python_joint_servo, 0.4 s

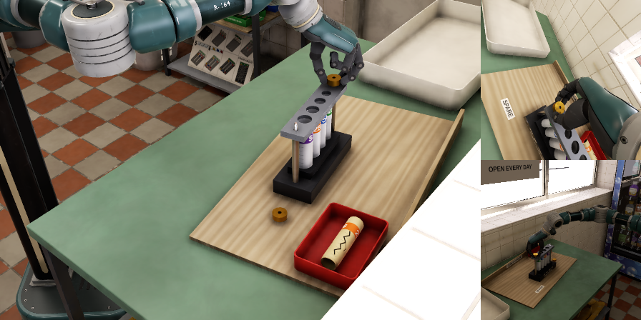R joints 90 48 -88 80 70 -60 34, 689 -242 178, -1 -1 -100, 100 5 -1, 20, tips 16 29 124, 24 64 125, 6 65 125, -10 40 59, -21 40 54. Torso joints 690. Base. Camera 529 -1220 748, -2 79 -61, 100 -1 -5
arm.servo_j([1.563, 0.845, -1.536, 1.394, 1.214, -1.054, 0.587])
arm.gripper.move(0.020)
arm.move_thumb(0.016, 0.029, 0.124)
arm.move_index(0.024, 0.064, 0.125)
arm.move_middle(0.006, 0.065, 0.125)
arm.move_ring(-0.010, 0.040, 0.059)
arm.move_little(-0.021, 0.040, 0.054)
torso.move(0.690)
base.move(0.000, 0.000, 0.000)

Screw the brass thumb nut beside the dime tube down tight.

arm.servo_j([1.577, 0.639, -1.561, 1.309, 0.925, -1.567, 1.518])
arm.gripper.move(0.006)
arm.move_thumb(0.017, 0.045, 0.119)
arm.move_index(0.023, 0.058, 0.123)
arm.move_middle(0.006, 0.058, 0.122)
arm.move_ring(-0.010, 0.041, 0.056)
arm.move_little(-0.021, 0.041, 0.052)
